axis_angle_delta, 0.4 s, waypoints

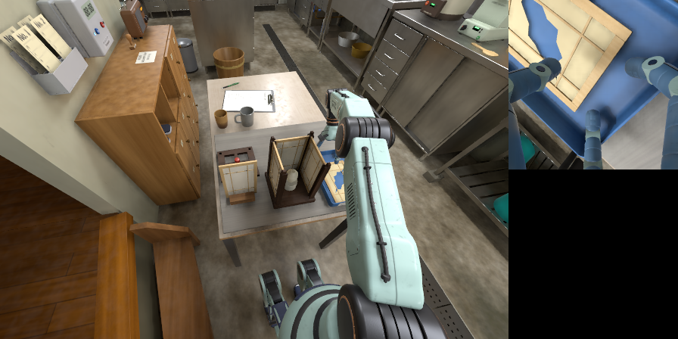R 481 -281 49, -48 3 -87, 87 -6 -48, 70, tips 0 -43 146, 38 21 147, -37 21 147. Base. Camera 50 191 707, 56 -15 -81, -26 -97 0

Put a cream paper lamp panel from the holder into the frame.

position: 0.0 0.0 2.1; gripper: 4.7; thumb: 0.0 1.2 0.0; index: -1.1 -0.6 0.0; middle: 1.1 -0.6 0.0
base: 0.0 0.0 0.0
